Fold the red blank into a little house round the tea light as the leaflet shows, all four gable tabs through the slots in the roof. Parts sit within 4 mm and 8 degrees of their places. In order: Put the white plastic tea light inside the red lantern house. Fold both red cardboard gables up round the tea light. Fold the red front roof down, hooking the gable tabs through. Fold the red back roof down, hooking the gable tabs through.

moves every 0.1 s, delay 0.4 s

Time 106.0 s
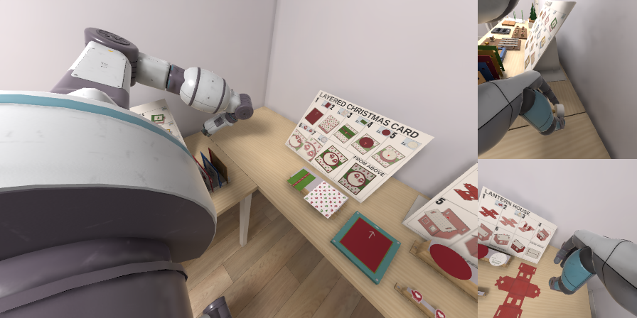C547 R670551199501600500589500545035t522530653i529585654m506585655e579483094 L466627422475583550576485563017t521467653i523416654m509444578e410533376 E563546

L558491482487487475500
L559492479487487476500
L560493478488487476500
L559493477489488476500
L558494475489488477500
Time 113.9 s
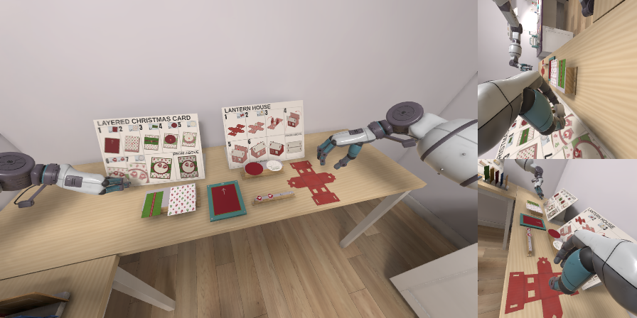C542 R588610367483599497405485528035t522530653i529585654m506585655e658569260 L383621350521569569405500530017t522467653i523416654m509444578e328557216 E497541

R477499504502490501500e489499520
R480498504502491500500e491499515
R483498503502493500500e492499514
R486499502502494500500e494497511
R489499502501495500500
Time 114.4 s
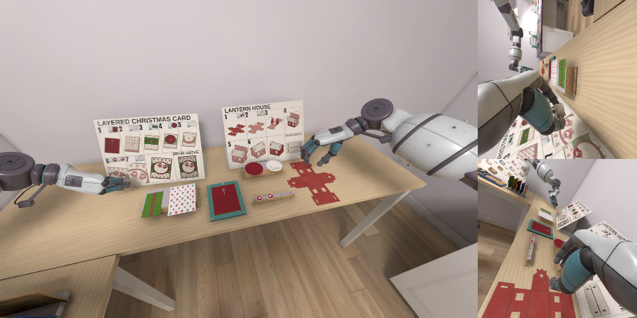C542 R574610370482598498402483507035t522530653i529585654m506585655e652570272 L383621350521569569405500530017t522467653i523416654m509444578e328557216 E497541

R492498502501496500500
R495500501
R497500500
hold
hold
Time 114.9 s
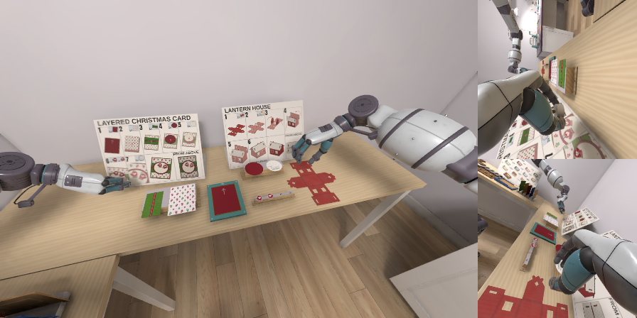C542 R567609372483599499402483496035t522530653i529585654m506585655e649570278 L383621350521569569405500530017t522467653i523416654m509444578e328557216 E497541

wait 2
B500497501
B499494501
B498490502
B498486503
B498483504
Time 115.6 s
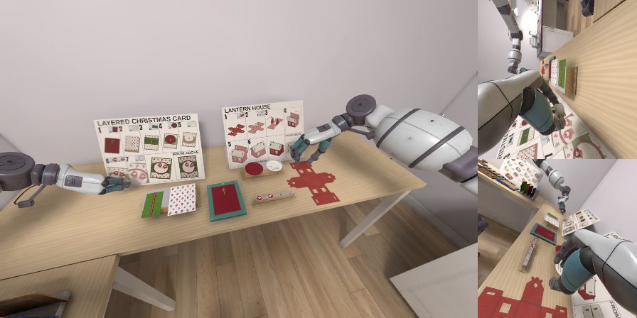C542 R566609372483599499402483496035t522530653i529585654m506585655e649570278 L383621350521569569405500530017t522467653i523416654m509444578e328557216 E497541

B497480504
B496478505
B496475506
B496472507
B495469507
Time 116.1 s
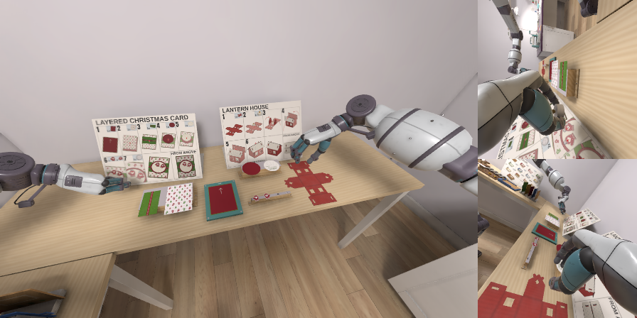C542 R566609372483599499402483496035t522530653i529585654m506585655e650570278 L383621350522569570405500530017t522467653i523416654m509444578e329557216 E497541

B495467507
R501500500 B495465507
B495463508
B494462509
B494461509
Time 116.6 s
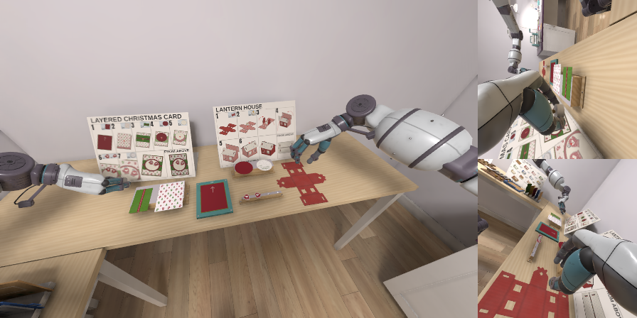C542 R566609372483599499402483496035t522530653i529585654m506585655e650570278 L383621350522569569405500530017t522467653i523416654m509444578e330557216 E497541

B494460509
B494459509
B494458509
B494458509
B494458509
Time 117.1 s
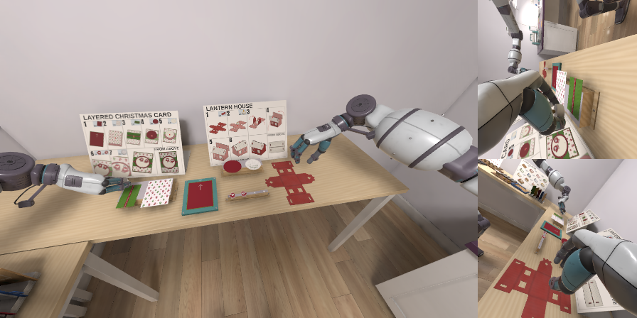C542 R566609372483599499402483496035t522530653i529585654m506585655e650570278 L383621350522569570405500530017t522467653i523416654m509444578e330557216 E497541

B494459509
R500500500500499500500 B494460509
B494461509
B494462509
B495464508
